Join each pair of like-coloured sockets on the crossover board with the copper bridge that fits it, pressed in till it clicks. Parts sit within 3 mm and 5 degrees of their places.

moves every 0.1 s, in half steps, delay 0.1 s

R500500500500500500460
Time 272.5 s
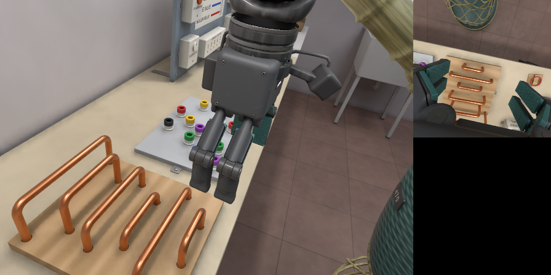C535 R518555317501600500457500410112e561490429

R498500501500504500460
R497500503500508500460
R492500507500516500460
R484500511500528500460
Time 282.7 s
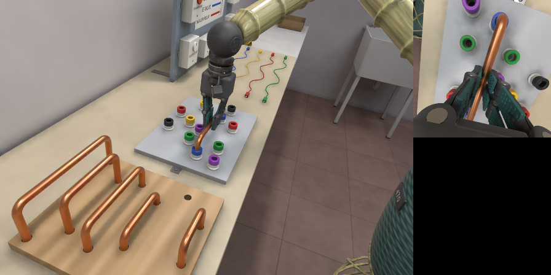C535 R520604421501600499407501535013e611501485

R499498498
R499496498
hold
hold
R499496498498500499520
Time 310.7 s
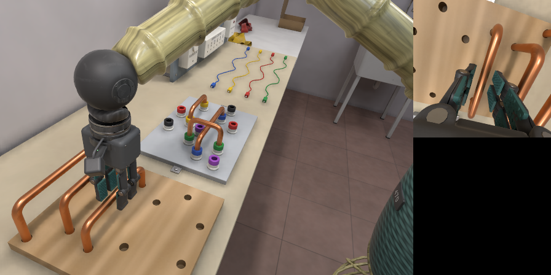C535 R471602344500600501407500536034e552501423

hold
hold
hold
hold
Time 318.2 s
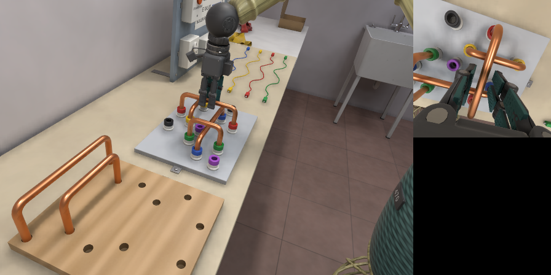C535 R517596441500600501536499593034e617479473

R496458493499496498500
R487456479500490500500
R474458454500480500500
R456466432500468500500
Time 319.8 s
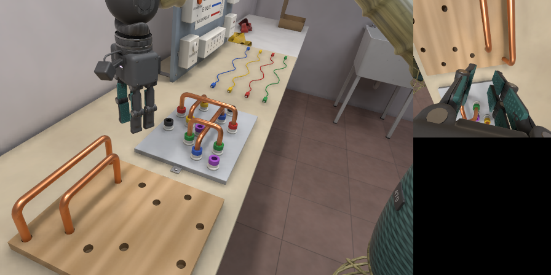C535 R473579372501600501428500569034e570487440

R443504407498456501500
R452508423499462502500
R461512441499470502500
R473514458501480502500
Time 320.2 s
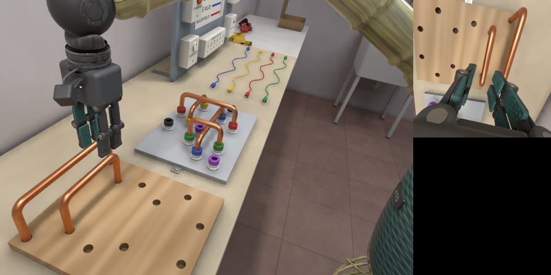C535 R461580352501600500409501541033e554497423

R485514477501490502500
R496514493
hold
hold
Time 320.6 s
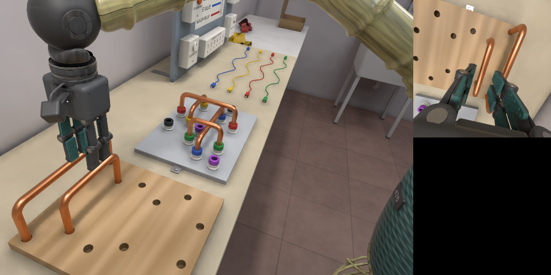C535 R459583349500600501407500537033e551499420

hold
R500510500500498500500
R500524500
R500538500
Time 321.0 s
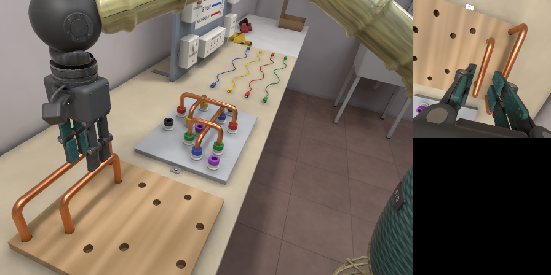C535 R459585349500600501407500536033e551499421

R500544500498500499500
R500542500e492516500
R500534500500500500500e495510497
R500522500
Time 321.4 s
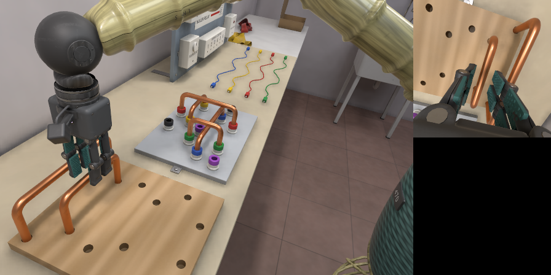C535 R458593349501600499407501536034e550504421

R500512500
R500504500
hold
R500500500500500500466
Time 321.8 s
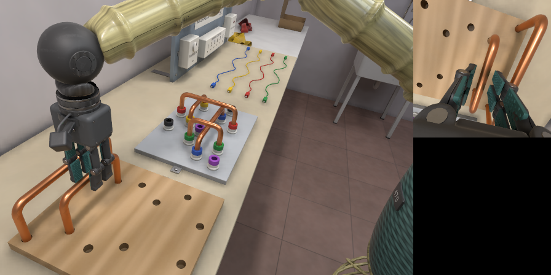C535 R459596349501600500407501536034e549505421

R500500500
hold
hold
hold
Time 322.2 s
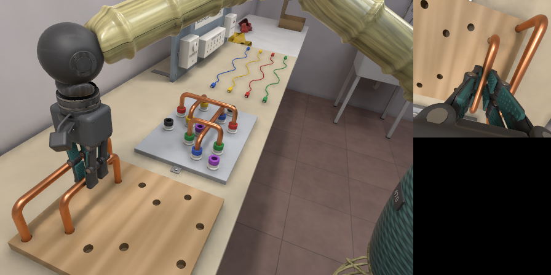C535 R458596349501600500407501536013e549505421

hold
R500488500
R500472500
R502448501
R507428504500498500500
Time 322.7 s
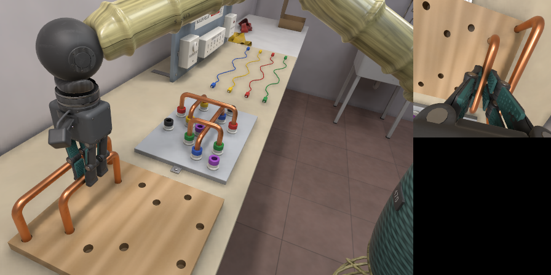C535 R458593349501600500407501536013e549504421

R520416517500494500500
R534412531500490500500
R553418553500484500500e557450556
R571432569499478498500e569456575
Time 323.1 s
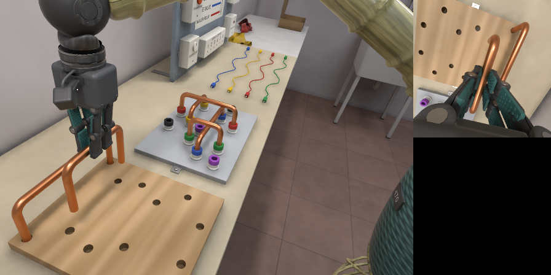C535 R462577352500600500405500532013e556496426

R582448580499474498500
R589462588499472498500
R590478590499472498500
R592490591501470498500
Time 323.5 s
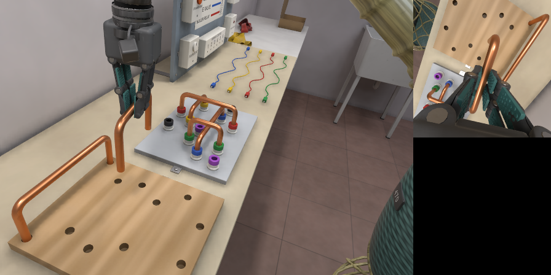C535 R479565369500600500401500514013e572488444

R592502591501470498500
R592512589499470498500
R589526588499472498500
R585538583502474499500
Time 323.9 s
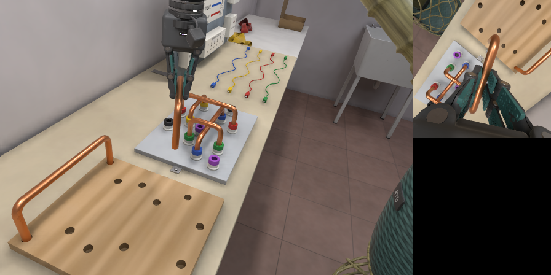C535 R498564388500600499400500492013e591490465

R573552570502476499500
R556560554501482498500
R536562535501488498500
R518556520499494498500
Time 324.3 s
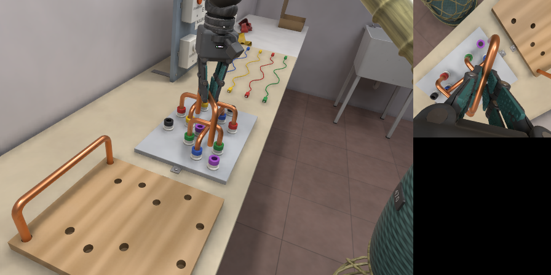C535 R515576405500600500403500474013e607499481

R508540506
R502526501
R500510500
hold
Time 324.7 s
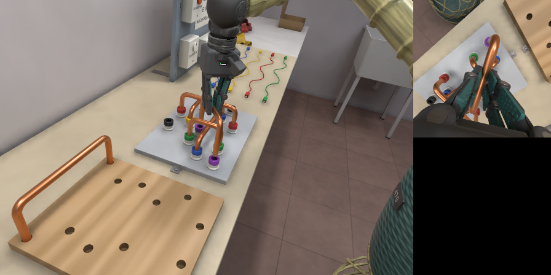C535 R517583406501600499404500473013e607501483

hold
R500502500501498502500
R500504500502498501500
R500510500
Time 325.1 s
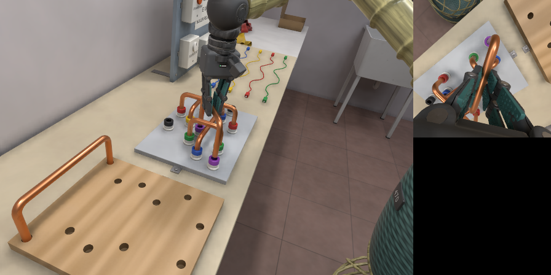C535 R517584407500600500404500472013e607502483

R500514500
R500520500
R500522500
R500526500
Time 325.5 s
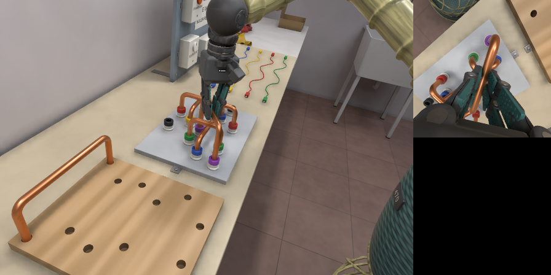C535 R517587407500600500404500472013e606502483

R500526500
R500524500
R499522498
R500528500
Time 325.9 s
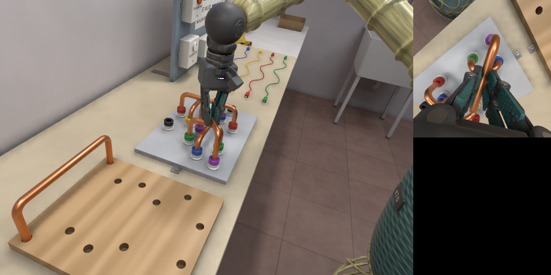C535 R517591407500600501404500472013e604504483

R500534500
R500536500
hold
hold
R500522500
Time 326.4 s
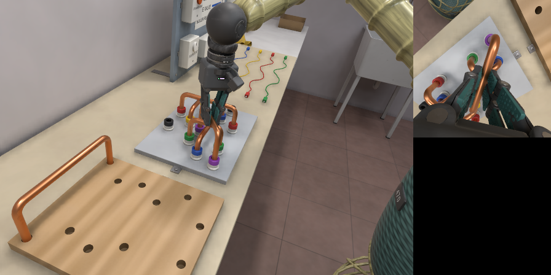C535 R517591407499600501404499472013e605504483

R500510500
R500502500
R500496500
hold
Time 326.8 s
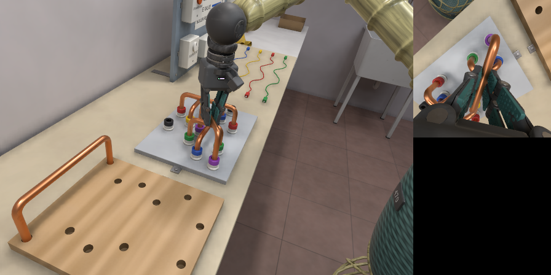C535 R517591407499600501404499472013e605504483

hold
R500498500500500500500
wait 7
R500500500500500500520
hold
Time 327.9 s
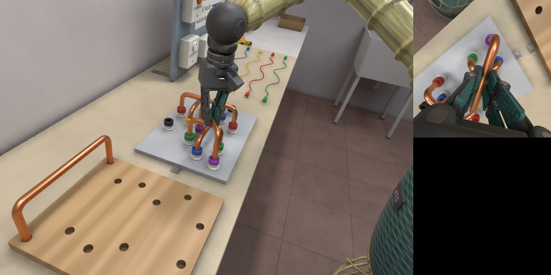C535 R517591407499600501404499472013e605504483

hold
hold
R499496498
R501486498
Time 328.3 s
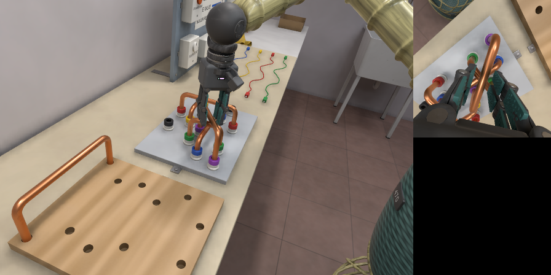C535 R516591407499600501404499472034e605504483

R499474498499500498500
R496462495
R486454489500504500500
R470458476500508500500
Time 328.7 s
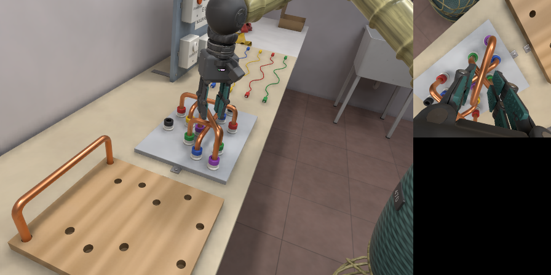C535 R516585406500600500404500472034e606502483

R446464460500514500500
R425474443500520500500
R411478433500524500500
R405482426500524500500
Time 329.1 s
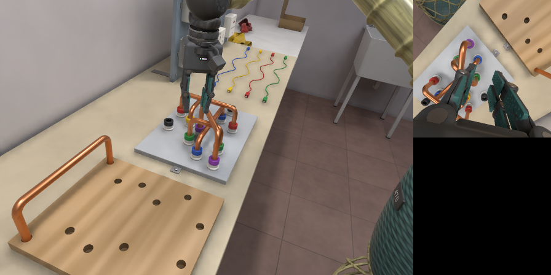C535 R501577395500600500401500486034e591496470

R402486425500526500500
R400492426501526502500
R401498427501526502500
R400500426501526502500
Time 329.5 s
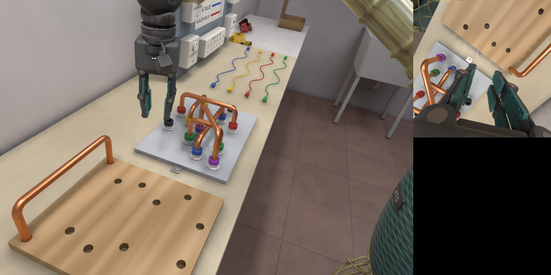C535 R482575381501600501400501503034e577494456

R400502426499526502500
R403508427499526502500
R407510432501524502500
R416514437501522502500
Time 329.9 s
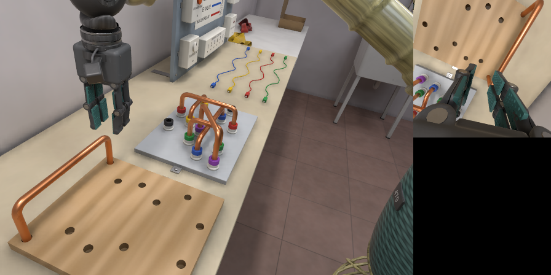C535 R459576363501600500403501524034e556499431

R429518446501520502500
R447522462501516502500
R463524474501510502500
R479522487
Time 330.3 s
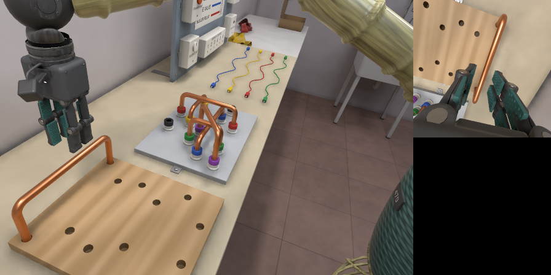C535 R447580355502600501406501535034e548505419

R493518496
hold
hold
hold
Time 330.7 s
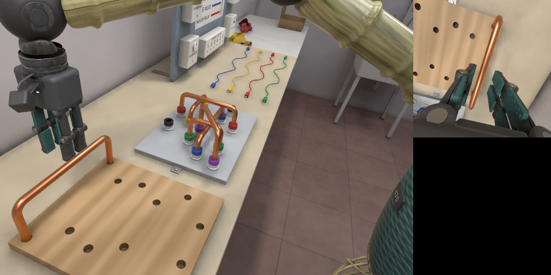C535 R446583354501600501407501536034e546507416

hold
hold
hold
R501500502
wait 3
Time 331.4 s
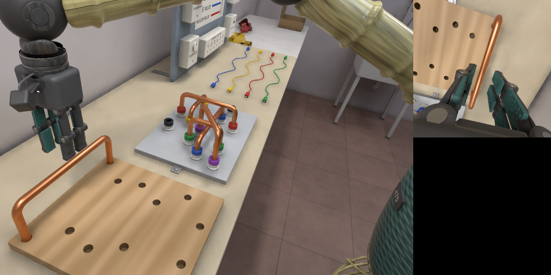C535 R446583354501600501407501536034e546507417

R502512499498502501500
R502524499
R500536500
R500544500
